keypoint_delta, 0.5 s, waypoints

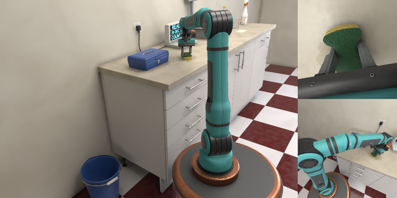R 239 491 1672, 1 100 0, -100 1 -7, 41. Camera 1421, -3 44 90, 100 6 0

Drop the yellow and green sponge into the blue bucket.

R497487500494501499503500500
